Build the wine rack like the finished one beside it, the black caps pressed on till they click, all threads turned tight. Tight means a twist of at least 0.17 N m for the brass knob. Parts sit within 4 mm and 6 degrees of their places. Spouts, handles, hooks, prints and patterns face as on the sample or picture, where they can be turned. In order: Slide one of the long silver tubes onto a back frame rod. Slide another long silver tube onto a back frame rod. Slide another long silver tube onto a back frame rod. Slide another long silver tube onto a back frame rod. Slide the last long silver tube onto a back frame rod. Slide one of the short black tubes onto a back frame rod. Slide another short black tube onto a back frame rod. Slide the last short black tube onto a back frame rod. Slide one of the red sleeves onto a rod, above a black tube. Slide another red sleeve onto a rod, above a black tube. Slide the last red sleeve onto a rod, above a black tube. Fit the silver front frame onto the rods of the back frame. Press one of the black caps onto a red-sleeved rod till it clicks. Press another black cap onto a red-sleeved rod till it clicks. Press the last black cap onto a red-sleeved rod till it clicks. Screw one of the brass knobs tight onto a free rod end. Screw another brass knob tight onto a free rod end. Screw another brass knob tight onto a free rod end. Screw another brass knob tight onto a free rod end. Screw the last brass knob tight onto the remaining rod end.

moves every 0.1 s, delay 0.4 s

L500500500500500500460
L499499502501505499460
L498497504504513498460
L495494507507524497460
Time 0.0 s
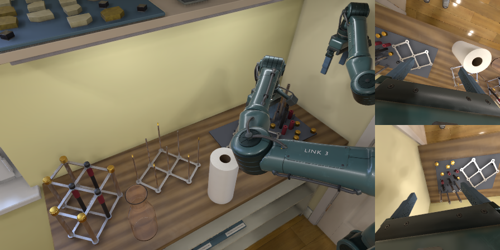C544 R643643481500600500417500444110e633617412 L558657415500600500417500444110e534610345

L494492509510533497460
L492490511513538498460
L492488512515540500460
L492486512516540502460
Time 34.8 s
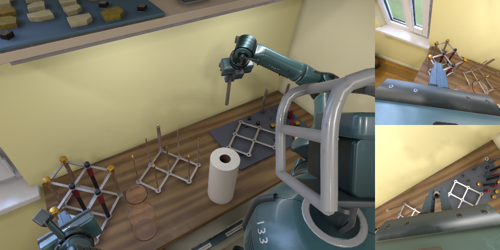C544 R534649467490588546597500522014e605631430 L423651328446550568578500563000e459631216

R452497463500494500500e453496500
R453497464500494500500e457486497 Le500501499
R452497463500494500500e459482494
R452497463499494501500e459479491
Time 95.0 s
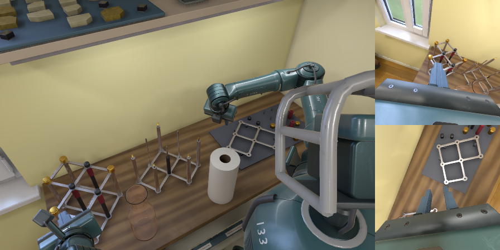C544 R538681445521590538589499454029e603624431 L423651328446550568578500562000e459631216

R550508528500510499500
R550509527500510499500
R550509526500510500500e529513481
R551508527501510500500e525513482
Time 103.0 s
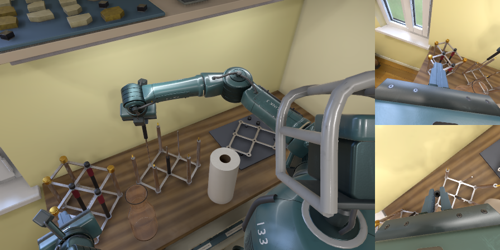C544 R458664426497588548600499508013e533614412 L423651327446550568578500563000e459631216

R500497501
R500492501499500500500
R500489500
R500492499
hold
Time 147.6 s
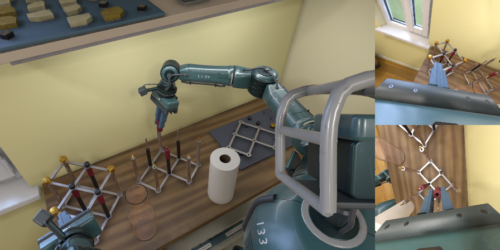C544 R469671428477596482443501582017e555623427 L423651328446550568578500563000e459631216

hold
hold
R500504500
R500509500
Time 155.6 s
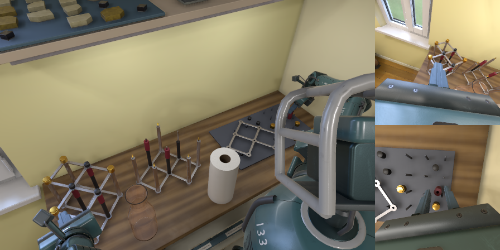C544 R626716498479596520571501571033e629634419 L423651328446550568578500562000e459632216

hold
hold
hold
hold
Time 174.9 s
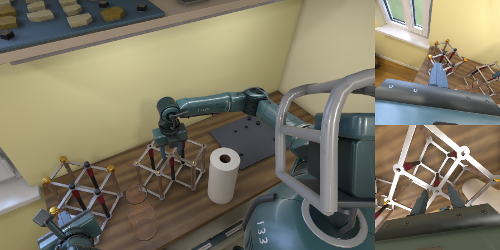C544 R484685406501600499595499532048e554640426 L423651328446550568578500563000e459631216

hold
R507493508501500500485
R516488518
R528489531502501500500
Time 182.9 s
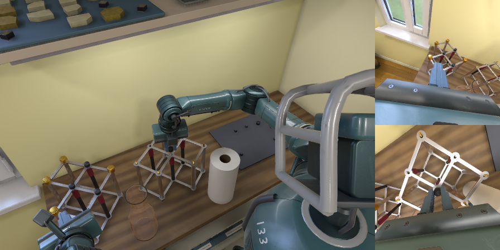C544 R483680407497599515597499525017e553639426 L423651328446550568578500562000e459631216

R500511501
R500510500
R500507500
R500503500501500500500
hold
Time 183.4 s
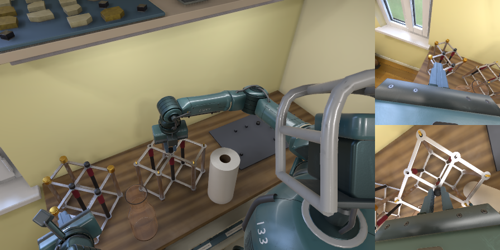C544 R483682407497599515597499525017e553640426 L423651328446550568578500562000e459631216

hold
R500503500
R500506500
R500508500
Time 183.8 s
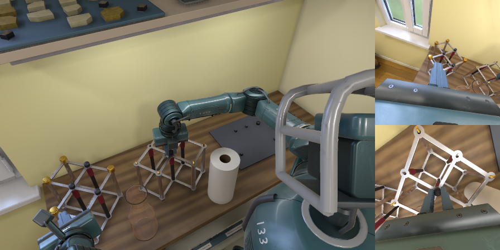C544 R483684407497599515597499525017e553641426 L423651328446550568578500563000e459631216

R500511500
R500514500
R500518500
R500522500
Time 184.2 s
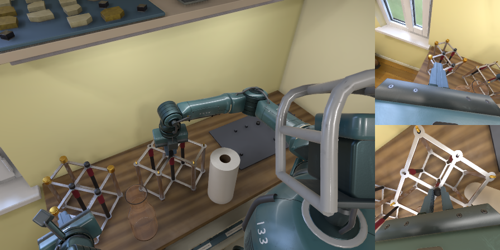C544 R483685407497599516597499525017e553641426 L423651327446550568578500563000e459631216

R500524500
R501522500
hold
hold
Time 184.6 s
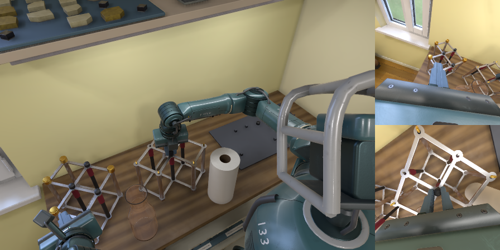C544 R483685407496599517597500525018e553642426 L423651327446549568578500562000e459631216

R500515500
R500509500
R500505500
R500502500
R500500500
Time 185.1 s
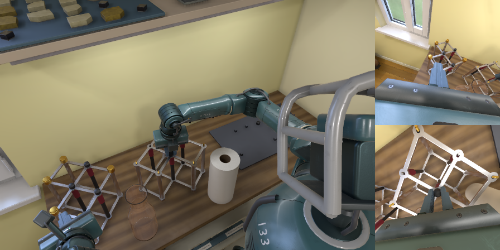C544 R483686407496598517597500525017e553642426 L423651327446549568578500562000e459631216

R500499500
R500498500
hold
hold
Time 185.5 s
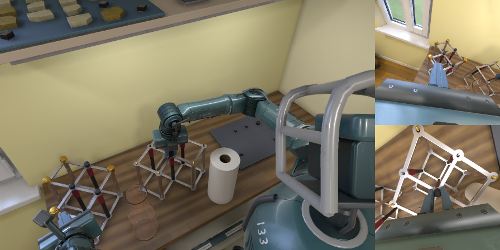C544 R483686407497599516597499525017e553642426 L423651327446550568578500563000e459631216

hold
R500498500
R500495500
R500494500
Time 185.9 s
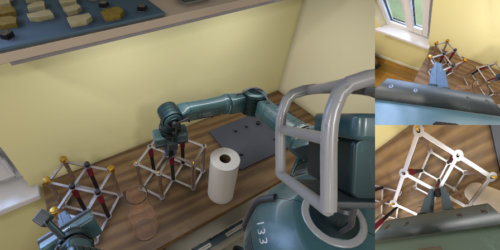C544 R483685407497599516597499525017e553641426 L423651327446550568578500563000e459631216

R500495500
R500500500
R500504500
R500507500
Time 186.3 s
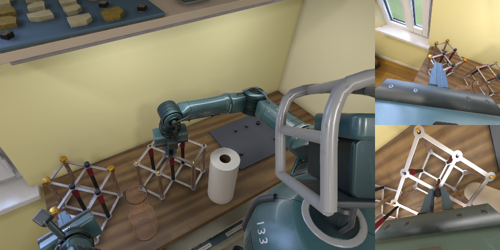C544 R483684407497599516597499525017e553641426 L423651328446550568578500562000e459631216

R500506500
hold
hold
hold
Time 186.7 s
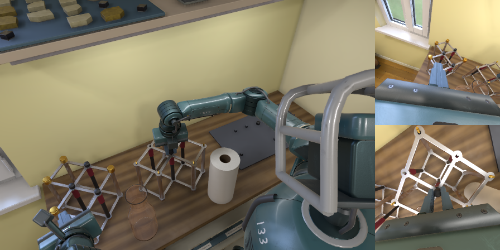C544 R483685407497599516597499525017e553641426 L423651328446550568578500562000e459631216

R500500500500500500510
hold
hold
hold
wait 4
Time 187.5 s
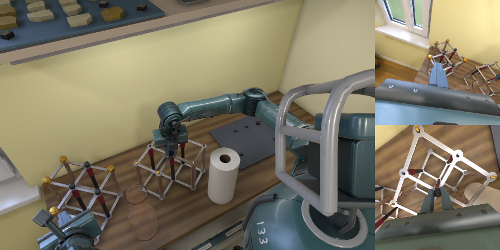C544 R483685407497599516597499525017e553641426 L423651328446550568578500563000e459631216

R500499500
R500498500
R500497500
hold
hold
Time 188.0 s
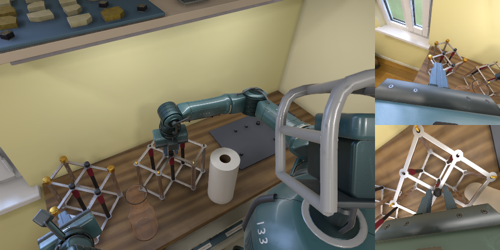C544 R483685407497599516597499525027e553641426 L423651328446550568578500563000e459631216

hold
R499492504
R498486507
R498488506
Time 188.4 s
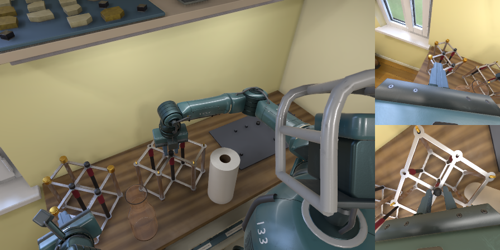C544 R483685407497599516597499525027e553641426 L423651328446550568578500563000e459631216

hold
hold
hold
R500500500500500500473
hold
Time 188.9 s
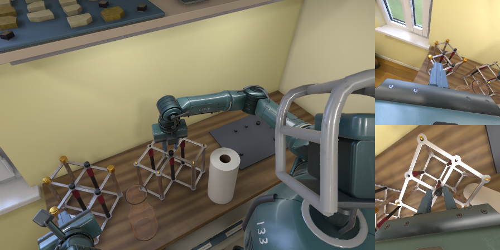C544 R483681409497599516597499525027e553639426 L423651328446550568578500563000e459631216

hold
hold
hold
hold
hold
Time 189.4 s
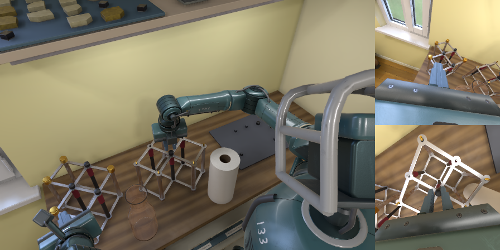C544 R482681409497599516597499525008e553639426 L423651328446550568578500563000e459631216

hold
R500503500
R500506500
R500509500
R500511500
R501515500
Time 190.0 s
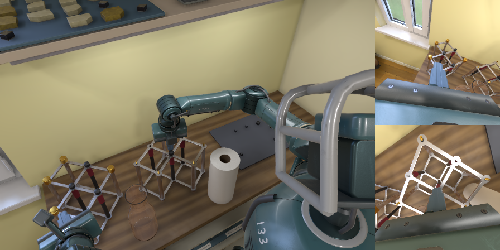C544 R482681409497599516597499525000e553639426 L423651328446550568578500563000e459631216

R501519500
R501523500
R501526500
R501527500
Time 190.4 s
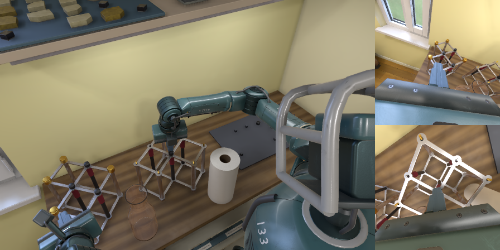C544 R482682409496599516597500525000e553640426 L423651327446550568578500562000e459631216

R500525500
R500520500
R500514500
R500507500
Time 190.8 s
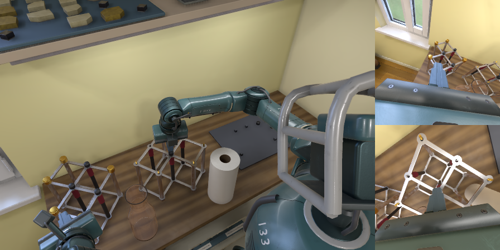C544 R482682409495599516597501525000e554640426 L423650327446549568578500562000e459631216

R500502500
R500497500
R500494500
R500494500
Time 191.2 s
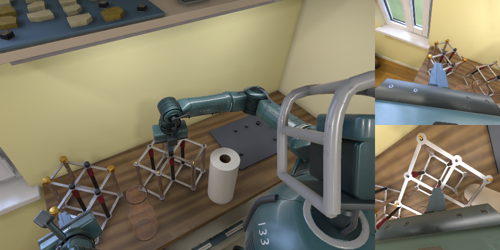C544 R482682409496599516597500525000e553640426 L423651327446550568578500563000e459631216

hold
hold
hold
R500500499500500500528
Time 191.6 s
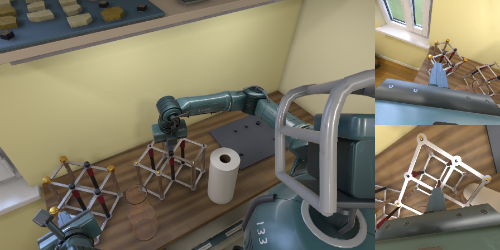C544 R483681409497599516597499525000e553639426 L423651327446550568578500563000e459631216

R501500498
R501503495
R502507494
R501511496
R501513499
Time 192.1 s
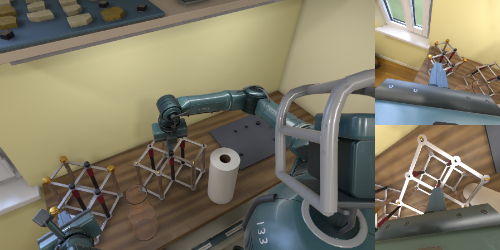C544 R483680409497599516597499525005e553639426 L423651328446550568578500563000e459631216

R500509500
hold
hold
hold
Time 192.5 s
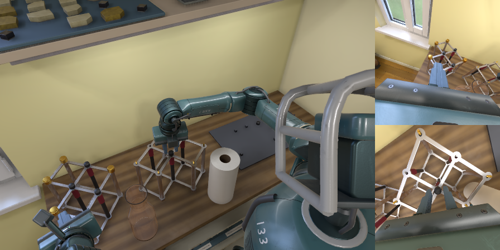C544 R483683407497599516597499525028e553641426 L423651328446550568578500562000e459631216

R500500500500500500472
hold
hold
hold
hold
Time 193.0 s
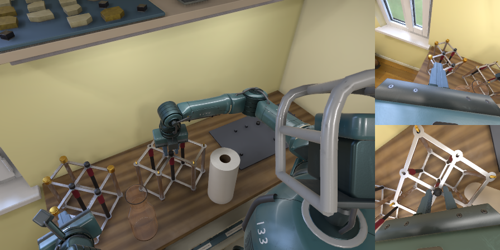C544 R483685407497599516597499525028e553641426 L423651328446550568578500563000e459631216

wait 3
R500501500
R500503500
R500506500
R500509500
R500513500
R500517500
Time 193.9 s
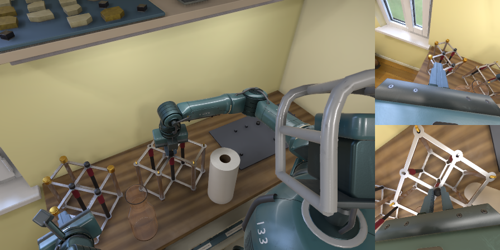C544 R483685407497599516597499525017e553641426 L423651327446550568578500563000e459631216

R500521500
R500524500
R500522500
hold
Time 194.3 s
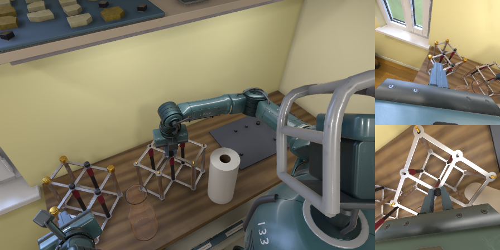C544 R483685407496599517597500525017e553642426 L423650327446549568578500562000e459631216

hold
R500515500
R500509500
R500505500
R500502500
R500500500
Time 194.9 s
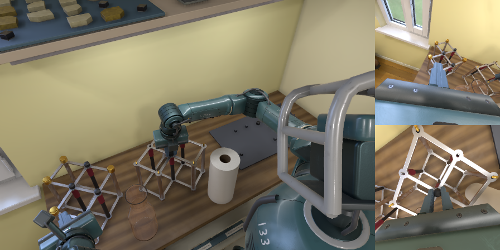C544 R483686407496598517597499525017e553642426 L423651327446549568578500562000e459631216

R500498500
hold
hold
hold
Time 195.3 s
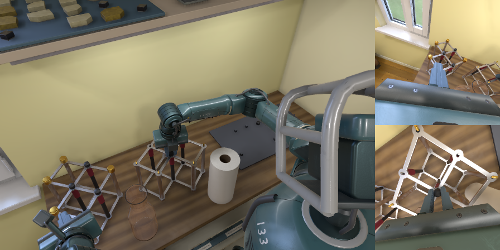C544 R483686407497599516597499525017e553642426 L423651327446550568578500563000e459631216

hold
R500496500
hold
hold
R500496500500500500515
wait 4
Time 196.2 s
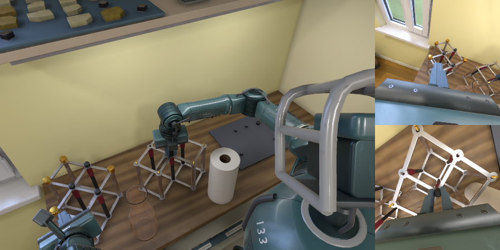C544 R483686407497599516597499525018e553642426 L423651328446550568578500562000e459631216

hold
hold
hold
R500502500
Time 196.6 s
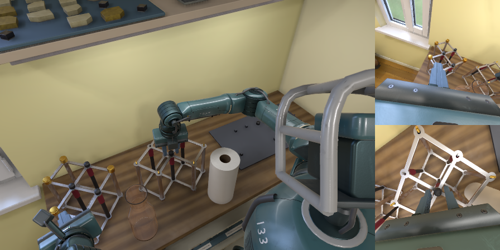C544 R483685407497599516597499525032e553641426 L423651328446550568578500562000e459631216

R500503500
hold
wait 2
R501486500
R504475503
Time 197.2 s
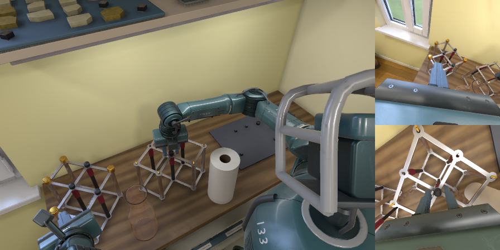C544 R483686407497599516597499525032e553642426 L423651328446550568578500563000e459631216

R516476514499500500500
R531489527
R540499535498500500500
R542505537498500499500
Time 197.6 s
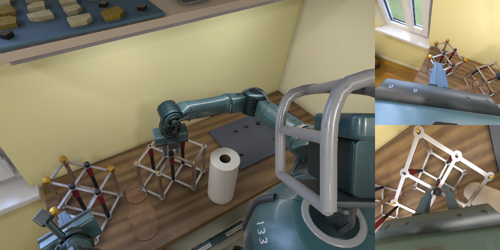C544 R483682407497599516597499525032e553641426 L423651328446550568578500563000e459631216

R542509537498500499500
R542511537498500499500e551496507
R542513536e549496503
R541515536499500499500e547496500
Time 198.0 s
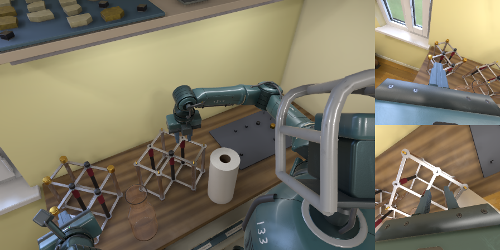C544 R499679420497599513597499525032e570639431 L423651328446550568578500562000e459631216

R541517535498499499500e546496497
R541518536498500499500e543495495
R540518535498500499500e538493494
R541519535
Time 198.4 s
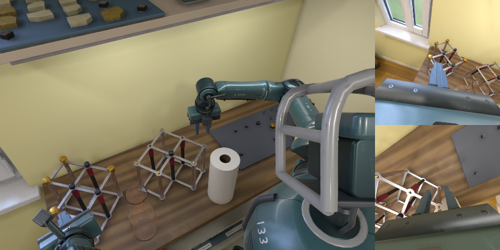C544 R517684434498599511597499526032e591637432 L423651328446550568578500562000e459630216

R540518536499500500500
R541519535499500499500
R540519535498500499500
R540519535
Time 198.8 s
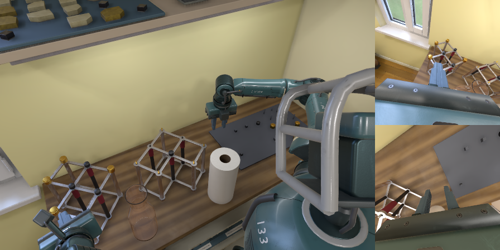C544 R534691448499600508597499526032e607635430 L423651327446550568578500562000e459631216

R541518536499500500500
R541518534498500499500
R540519534
R540519535499500499500
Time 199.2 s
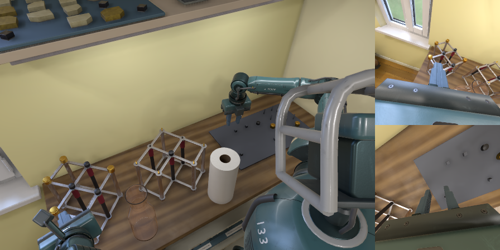C544 R551699462500600505597499526032e617632426 L423651328446550568578500562000e459631216

R541519535499500499500
R540518534498500499500
R532515528
R523511520
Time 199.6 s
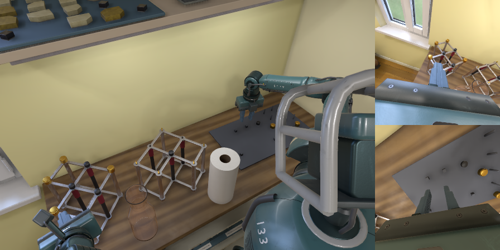C544 R569707476500600502597499526032e620631425 L423651328446550568578500562000e459631216

R512506510
hold
R500500500500499500500
hold
